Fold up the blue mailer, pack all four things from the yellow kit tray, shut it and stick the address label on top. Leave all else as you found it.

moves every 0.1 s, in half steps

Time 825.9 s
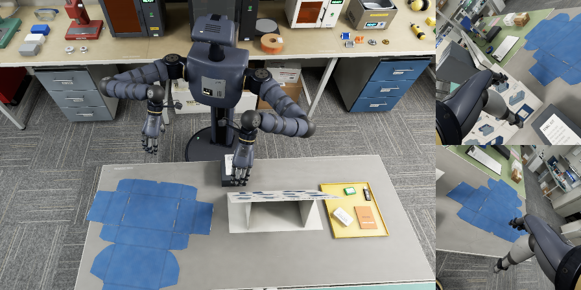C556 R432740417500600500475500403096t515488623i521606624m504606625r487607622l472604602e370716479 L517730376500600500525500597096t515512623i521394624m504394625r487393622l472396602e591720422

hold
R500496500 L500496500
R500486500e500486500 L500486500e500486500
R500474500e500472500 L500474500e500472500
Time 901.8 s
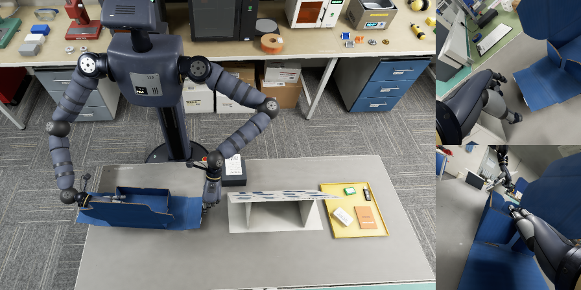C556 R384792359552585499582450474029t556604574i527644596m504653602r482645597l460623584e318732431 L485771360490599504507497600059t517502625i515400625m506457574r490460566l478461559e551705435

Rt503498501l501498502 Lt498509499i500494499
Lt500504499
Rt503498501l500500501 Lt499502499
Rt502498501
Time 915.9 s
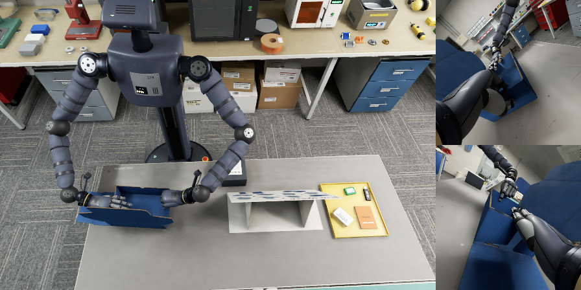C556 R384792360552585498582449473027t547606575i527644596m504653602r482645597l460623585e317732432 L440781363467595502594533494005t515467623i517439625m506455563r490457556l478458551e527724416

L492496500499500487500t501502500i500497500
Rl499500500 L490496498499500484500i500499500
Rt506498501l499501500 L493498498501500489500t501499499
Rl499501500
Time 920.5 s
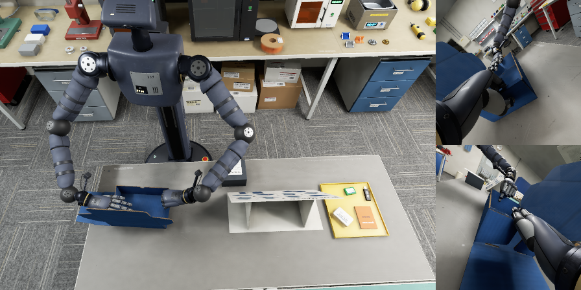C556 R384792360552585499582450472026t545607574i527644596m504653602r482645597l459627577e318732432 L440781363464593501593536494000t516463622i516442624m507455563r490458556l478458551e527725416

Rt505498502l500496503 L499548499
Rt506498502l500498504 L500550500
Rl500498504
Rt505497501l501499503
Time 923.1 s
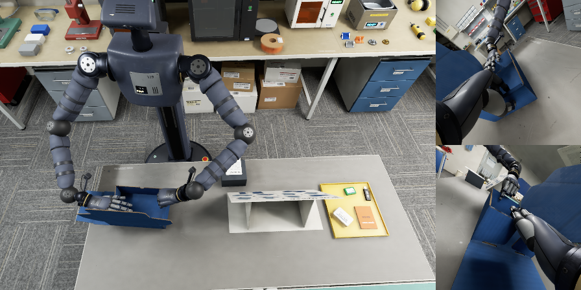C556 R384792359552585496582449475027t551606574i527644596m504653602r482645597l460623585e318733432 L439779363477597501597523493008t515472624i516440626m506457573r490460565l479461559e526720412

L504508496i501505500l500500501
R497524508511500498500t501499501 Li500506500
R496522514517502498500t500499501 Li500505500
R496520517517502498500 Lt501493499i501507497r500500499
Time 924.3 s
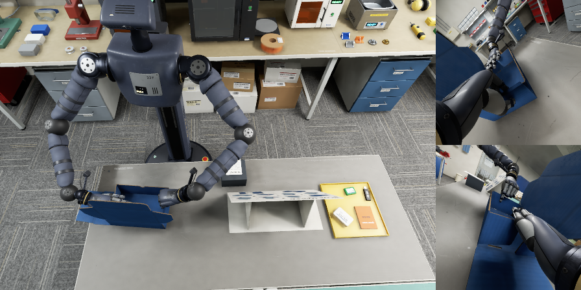C556 R384791362553585502581450470026t545607574i527644596m504653602r482645597l460623585e316732434 L440779363476597501597524493000t516466623i517447625m507457568r491460560l479460554e527720413

R498530507493500501500l500499501 Lm500500497r500499497l500499498
R500532508493500501500t508497502
Rl501499501 Lm500500497l500499498
Rt507496502 Lm500499498r499499499
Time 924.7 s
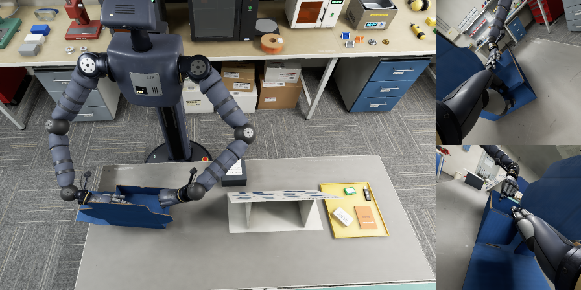C556 R384792361552585499581450471027t549606574i527644596m504653602r482645597l460622586e316732434 L440779363476597501597524493000t516466623i517447625m507457565r491459557l479459552e526720413

hold
hold
R499530514t507497502 L500508497501502501500m500499499r500499499l500499499
R499530514497498500500l499500500 L501516499501502504500
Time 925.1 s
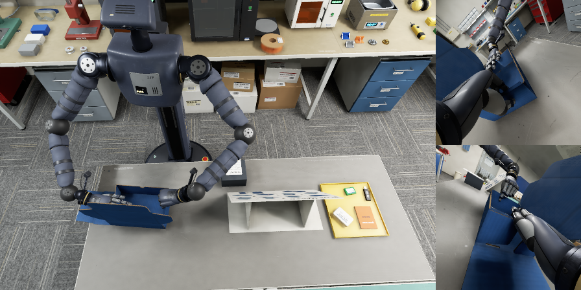C556 R384792361552585499581450471027t547606574i527644596m504653602r482645597l461622586e316732434 L440780363476597502597525493000t516465623i517447624m507455564r490458556l478459551e526721413

L501524499
Rt507497502 L500534497
Rl500501500 L499540499
Rt508496501 L500546500
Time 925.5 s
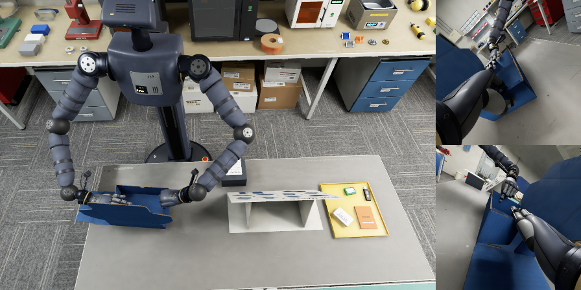C556 R384792362552585499582450471027t550606574i527644596m504653602r482645597l460622586e317732433 L440780363473596501596527493000t516463622i516446625m507455563r490458556l478458551e526722413

Rt509495501l500501500 L499548499
L497548500
Rt512494502
hold
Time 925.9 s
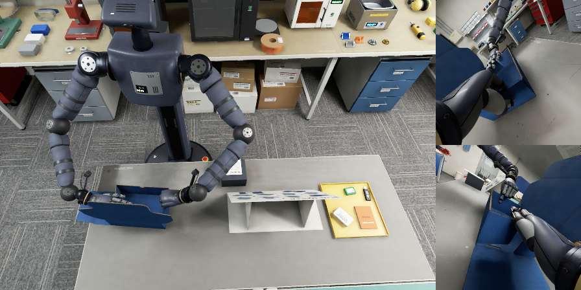C556 R384791362552585499582450471028t549606574i527644596m504653602r482645597l460622586e317732433 L440781363473596500596527492000t516463622i516445625m507454563r490458556l478458551e525723414

Rt510496502
Rt509496502l500501498
Rt507497501
Rt506496501
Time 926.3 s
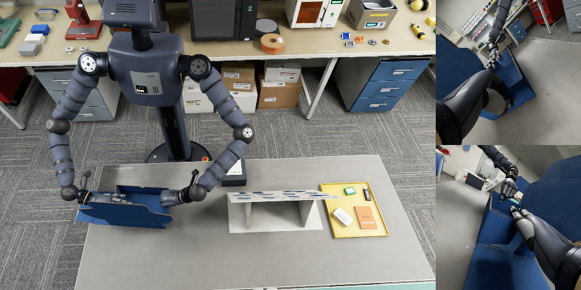C556 R384791362552585499582450471028t551605574i527644596m504653602r482645597l460622586e317732433 L440781363473596500596527492000t516463622i516445625m507454563r490458556l478458551e525723414

Rt507496501
Rt508496501l499502497 L497546500
Rt508497501l499502496
Rt509496501l499502496
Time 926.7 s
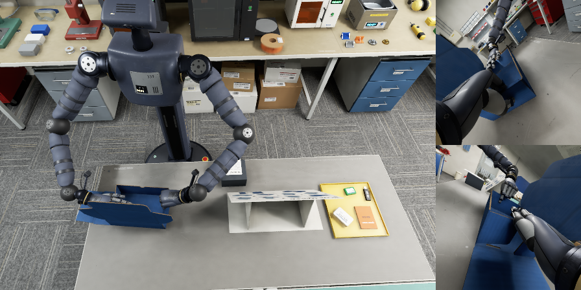C556 R384791362552585499582450471027t548606574i527644596m504653602r482645597l460622587e317732433 L440781363473596500596527492000t516463622i516445625m507454563r490458556l478458551e525723414

Rt507497502l499502495
R498532507492500500500t507497502l499503495 L497534500
R499530501489500499500t506498502l499503494 L494522500
R499530499487500501500l499503494 L494520500
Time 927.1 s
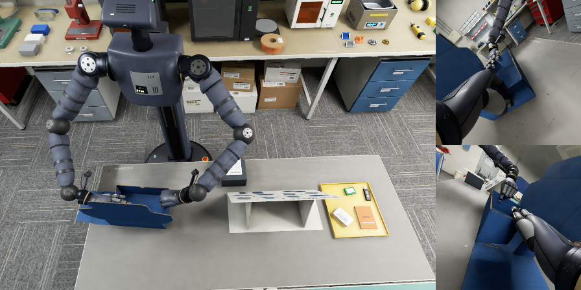C556 R384792361552585498582450472027t548606574i527644596m504653602r482645597l460623585e317733433 L440781363474596501596526492000t516463622i516445625m507454563r490458556l478458551e526722413

R497528497489500499500l499503493e504510504 L494520500
R496524498t506497501l499504492 Le496502496
R496520498494498500500t505497501l499503492
R499510501l500501498
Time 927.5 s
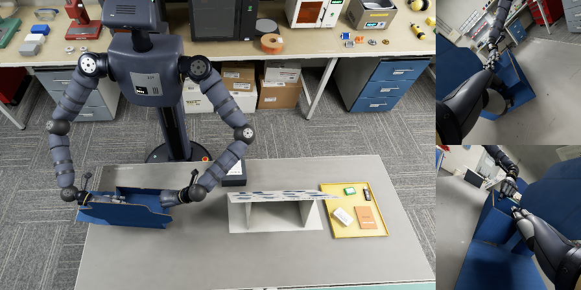C556 R384792359552585494582449474027t549606574i527644596m504653602r482645597l459628577e317733433 L440781363474597502596526492000t516463622i516446625m507455563r490458556l478458551e526722413

R500496503l501497505
R498476504t504498502l501496507
R497454503496502498500t503499501l501497506
R480440502501514501500t502500500l500499502
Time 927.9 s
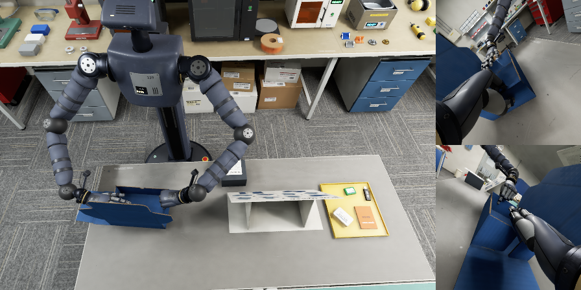C556 R384787360551585493582449475029t553604575i527644596m504653602r482645597l460625582e313731434 L440781363474597502596526493000t516463622i516446625m507455563r490458556l478458551e526722413

R459440508508526509500t503500499l500498503
R438446515512538513500e421428550
R427452520516548515500e421412555
R424458520516550515500e432406550
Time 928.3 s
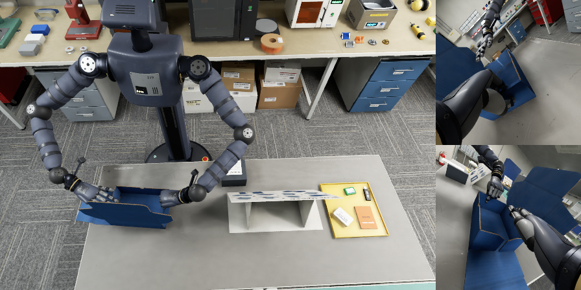C556 R371774363541591488576459450029t556604575i527644596m504653602r482645597l460623585e298716444 L440781363474597502596526493000t516463622i516446625m507455563r490458556l478458551e526721413

R427460518515548516500
R434464514515544513500
R444470513514538512500
R448476512512534511500
